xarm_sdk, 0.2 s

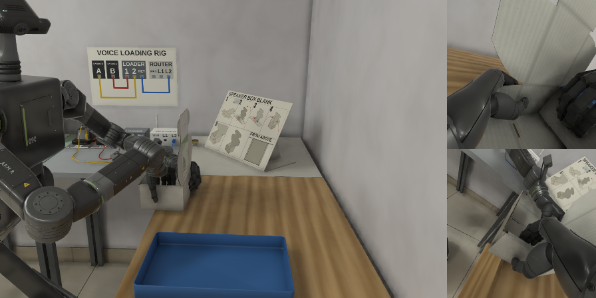R 413 62 47, -1 9 -100, -4 99 9, 32, tips 16 26 123, 21 72 125, 4 75 125, -12 84 121, -27 72 109. L 486 165 45, 17 -89 -41, -94 -3 -33, 0, tips 19 -48 121, 20 -60 125, 3 -54 125, -13 -53 122, -27 -54 109. Base. Camera 769 -998 555, -13 94 -31, 99 14 0
right.set_servo_cartesian([413.3, 61.7, 47.2, 174.6, -0.6, -177.5])
right.set_gripper_position(286)
right.move_thumb(15.8, 25.9, 123.1)
right.move_index(21.3, 71.7, 125.0)
right.move_middle(4.2, 74.8, 125.0)
right.move_ring(-12.4, 83.9, 121.2)
right.move_little(-27.3, 72.4, 109.1)
left.set_servo_cartesian([486.0, 165.1, 45.4, -141.2, -58.1, -122.4])
left.set_gripper_position(0)
left.move_thumb(19.5, -48.3, 120.7)
left.move_index(20.4, -59.6, 124.9)
left.move_middle(2.9, -54.4, 125.0)
left.move_ring(-12.8, -52.5, 122.0)
left.move_little(-27.0, -54.4, 109.4)
base.move(0.0, 0.0, 0.0)

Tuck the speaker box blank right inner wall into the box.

right.set_servo_cartesian([414.7, 59.2, 45.5, 176.1, -0.4, -177.5])
right.set_gripper_position(243)
right.move_thumb(15.8, 28.9, 123.1)
right.move_index(21.3, 67.7, 125.0)
right.move_middle(4.2, 72.8, 125.0)
right.move_ring(-12.5, 82.9, 121.2)
right.move_little(-27.3, 70.5, 109.1)
left.set_servo_cartesian([484.0, 165.0, 35.4, -143.1, -58.1, -120.9])
left.move_thumb(9.3, -62.3, 112.8)
left.move_index(19.9, -42.0, 117.3)
left.move_middle(5.0, -39.9, 117.2)
left.move_ring(-12.8, -53.1, 122.0)
left.move_little(-27.0, -54.3, 109.4)
